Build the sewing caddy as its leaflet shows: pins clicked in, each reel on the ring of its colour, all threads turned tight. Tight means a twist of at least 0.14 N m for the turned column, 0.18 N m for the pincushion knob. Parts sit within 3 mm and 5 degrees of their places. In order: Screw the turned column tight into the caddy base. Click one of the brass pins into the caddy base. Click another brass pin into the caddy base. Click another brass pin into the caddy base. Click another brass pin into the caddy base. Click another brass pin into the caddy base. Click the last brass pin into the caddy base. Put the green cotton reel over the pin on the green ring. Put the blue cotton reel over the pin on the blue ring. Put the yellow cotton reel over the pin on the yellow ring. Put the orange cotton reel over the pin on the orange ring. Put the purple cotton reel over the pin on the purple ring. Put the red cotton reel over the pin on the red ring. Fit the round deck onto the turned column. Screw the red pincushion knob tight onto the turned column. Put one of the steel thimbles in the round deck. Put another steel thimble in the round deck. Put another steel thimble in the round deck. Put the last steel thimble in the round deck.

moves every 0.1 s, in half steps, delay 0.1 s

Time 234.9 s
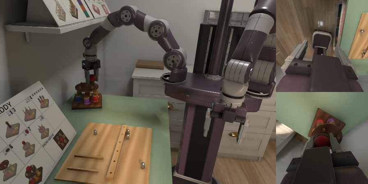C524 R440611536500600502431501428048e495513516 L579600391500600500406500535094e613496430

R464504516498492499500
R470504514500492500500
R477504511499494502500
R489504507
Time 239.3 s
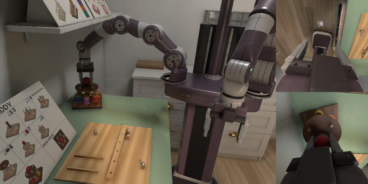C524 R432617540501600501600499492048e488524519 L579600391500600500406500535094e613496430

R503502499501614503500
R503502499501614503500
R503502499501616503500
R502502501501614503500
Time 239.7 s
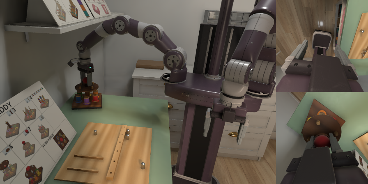C524 R432617540501600500561500421048e488524519 L579600391500600500406500535094e613496430

R502502501501606503500
R502502501502592501500
R502502501502556501500
hold
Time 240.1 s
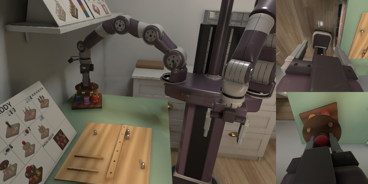C524 R432617540500600500500500400048e488524519 L579600391500600500406500535094e613496430

hold
hold
R502502501502502501511
hold
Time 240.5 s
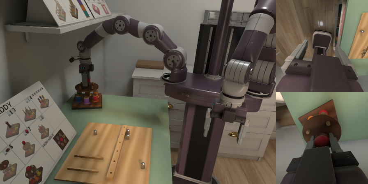C524 R432617540500600500491500400052e488524519 L579600391500600500406500535094e613496430

hold
hold
R503496499500476500500
R503496499501436498500
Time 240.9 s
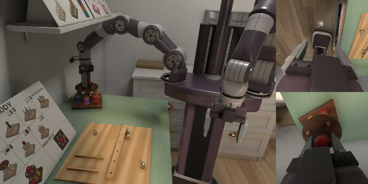C524 R432617540500600501497501400059e488524519 L579600391500600500406500535094e613496430

R503498499501404498500
R502498501500390500500
R502498501500388500500
R503496499500388500500
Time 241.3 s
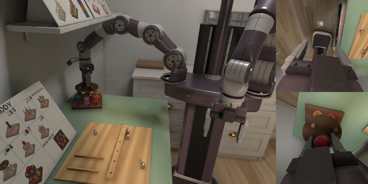C524 R431617540500600501559501419059e488524519 L579600391500600500406500535094e613496430

R503498499501388498500
R502498501501386498500
R502498501501386498500
R503496499500386500500
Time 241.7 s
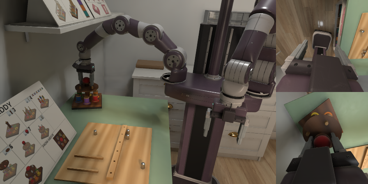C524 R431617540500600501600500499059e488524519 L579600391500600500406500535094e613496430

R503496499498388499500
R502498501499388497500
R502498501501386498500
R503498499500386500500
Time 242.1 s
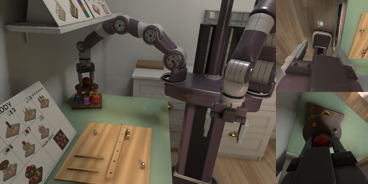C524 R431617540500600501568499573059e488524519 L579600391500600500406500535094e613496430

R503496499500386500500
R503496499501388498500
R503496499501388498500
R502498501500386500500
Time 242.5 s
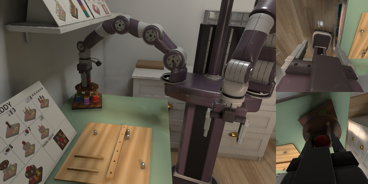C524 R432617540500600501491499600059e488524519 L579600391500600500406500535094e613496430

R502498501500386500500
R503498499501388498500
R503498499501388498500
R502498501500388500500
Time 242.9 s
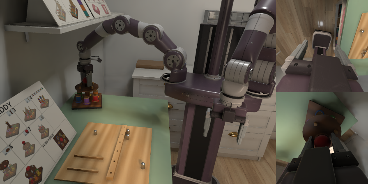C524 R432617540501600501420500561059e488524519 L579600391500600500406500535094e613496430

R502496501500386500500
R503496499500386500500
R503496499500388500500
R502498501500386500500
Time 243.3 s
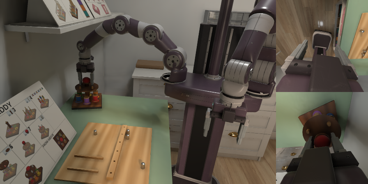C524 R432617540500600500400500492059e488524519 L579600391500600500406500535094e613496430

R502498501500388500500
R503498499502392501500
R503496499502418501500
R503496499500460500500
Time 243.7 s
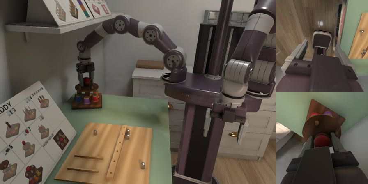C524 R432617540500600501440501420059e488524519 L579600391500600500406500535094e613496430

R502498501
R502498501500500500500
R502498501500502500460
R503498499500500500460
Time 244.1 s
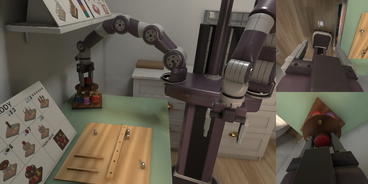C524 R431617540500600501444501417048e488524519 L579600391500600500406500535094e613496430

R503498499500500500460
R503498499500500500490
R503498499500524500490
R503498499500566500490
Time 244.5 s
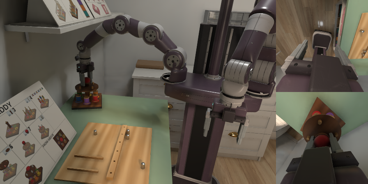C524 R431617540500600501439501421048e488524519 L579600391500600500406500535094e613496430

R503498499500598500500
R503498499499610502500
R503498499499612502500
R503498499499612502500
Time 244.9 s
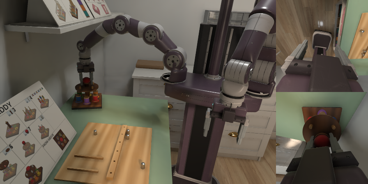C524 R432617540500600501401501485048e488524519 L579600391500600500406500535094e613496430

R503498499499614502500
R503498499499614502500
R503498499501614503500
R503498499501614503500
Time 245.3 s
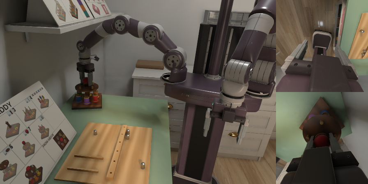C524 R432617540501600501423500564048e488524519 L579600391500600500406500535094e613496430

R502498501501612503500
R502498501501612503500
R502498501501614503500
R502498501502614501500
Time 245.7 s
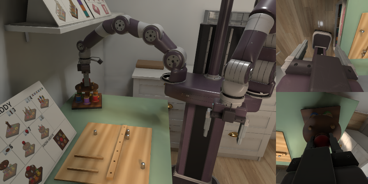C524 R432617540500600500495500600048e488524519 L579600391500600500406500535094e613496430

R503498499502612501500
R503498499502612501500
R503498499502614501500
R503498499502614501500
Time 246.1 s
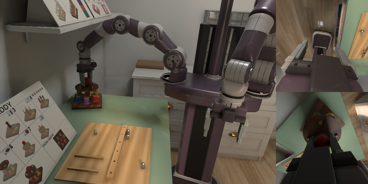C524 R431617540500600501571499571048e488524519 L579600391500600500406500535094e613496430

R503498499499614502500
R503498499499612502500
R503498499499614502500
R503498499499614502500
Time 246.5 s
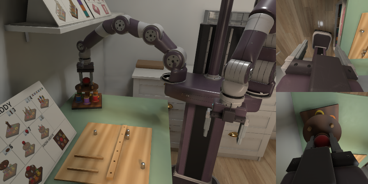C524 R432617540501600501600500495048e488524519 L579600391500600500406500535094e613496430

R502498501501612503500
R502498501501612503500
R502498501501614503500
R502498501501614503500
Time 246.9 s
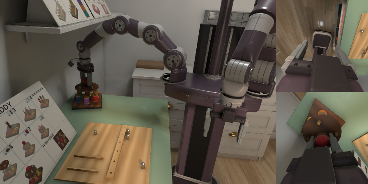C524 R432617540501600500564500423048e488524519 L579600391500600500406500535094e613496430

R502498501501612503500
R502498501501608503500
R502498501502584501500
R503498499502542501500
